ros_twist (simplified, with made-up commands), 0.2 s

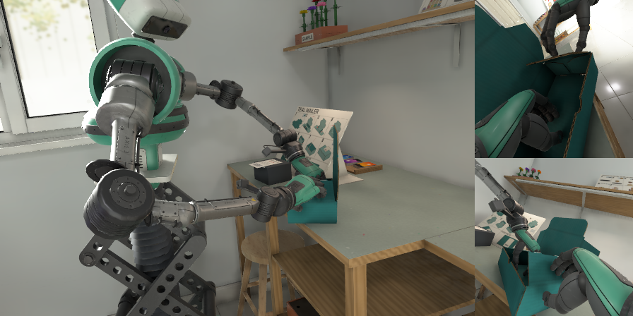R 422 -115 76, 38 61 -70, 68 32 65, 41, tips 15 19 124, 21 77 126, 4 74 125, -13 74 122, -27 77 109. L 474 24 19, 2 -3 -100, -49 87 -4, 23, tips 13 -26 125, 21 -63 125, 4 -64 125, -12 -63 122, -28 -66 109. Base. Camera 180 -1002 422, 7 97 -23, 99 -9 -9

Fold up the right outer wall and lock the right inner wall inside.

right_twist: {linear: {x: 0.025, y: 0.024, z: 0.002}, angular: {x: -0.40, y: -0.08, z: 0.69}}
right_gripper: {position: 0.043}
right_thumb: {thumb_x: 0.000, thumb_y: 0.000, thumb_z: 0.000}
right_index: {index_x: 0.001, index_y: 0.006, index_z: 0.000}
right_middle: {middle_x: 0.000, middle_y: -0.005, middle_z: 0.000}
right_ring: {ring_x: 0.000, ring_y: -0.005, ring_z: 0.000}
right_little: {little_x: 0.000, little_y: 0.000, little_z: 0.000}
left_twist: {linear: {x: 0.000, y: 0.000, z: 0.000}, angular: {x: 0.00, y: 0.00, z: 0.00}}
left_gripper: {position: 0.034}
left_thumb: {thumb_x: 0.005, thumb_y: -0.012, thumb_z: -0.001}
left_index: {index_x: 0.000, index_y: 0.000, index_z: 0.000}
left_middle: {middle_x: 0.000, middle_y: 0.000, middle_z: 0.000}
left_ring: {ring_x: 0.000, ring_y: 0.000, ring_z: 0.000}
left_little: {little_x: 0.000, little_y: 0.000, little_z: 0.000}
cmd_vel: {linear: {x: 0.000, y: 0.001}, angular: {z: 0.00}}
